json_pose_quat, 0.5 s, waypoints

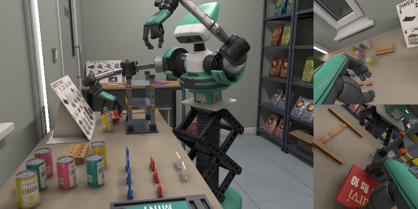R 489 -273 866, -2 1 -100, -88 47 3, 80, tips 15 -3 124, 24 92 125, 7 93 125, -10 41 58, -22 40 53. L 540 218 1238, -10 0 -100, -99 7 9, 28, tips 15 -25 124, 24 -68 125, 6 -68 125, -10 -40 66, -22 -39 60. Base. Camera 1223 1108 1229, -60 -78 -20, -79 61 -2
{"right": {"position": [0.489, -0.273, 0.866], "rotation": [0.006, 0.513, -0.858, -0.012], "gripper": 0.080, "thumb": [0.015, -0.003, 0.124], "index": [0.024, 0.092, 0.125], "middle": [0.007, 0.093, 0.125], "ring": [-0.010, 0.041, 0.058], "little": [-0.022, 0.040, 0.053]}, "left": {"position": [0.540, 0.218, 1.238], "rotation": [0.035, 0.680, -0.732, -0.033], "gripper": 0.028, "thumb": [0.015, -0.025, 0.124], "index": [0.024, -0.068, 0.125], "middle": [0.006, -0.068, 0.125], "ring": [-0.010, -0.040, 0.066], "little": [-0.022, -0.039, 0.060]}, "base": [0.000, 0.000, 0.000]}

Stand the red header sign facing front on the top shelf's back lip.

{"right": {"position": [0.492, -0.273, 0.880], "rotation": [0.006, 0.510, -0.860, -0.014], "gripper": 0.065, "thumb": [0.017, 0.032, 0.123], "index": [0.023, 0.076, 0.125], "middle": [0.006, 0.078, 0.124], "little": [-0.022, 0.041, 0.051]}, "left": {"position": [0.541, 0.224, 1.241], "thumb": [0.014, -0.025, 0.124], "middle": [0.006, -0.068, 0.124], "little": [-0.021, -0.039, 0.059]}}
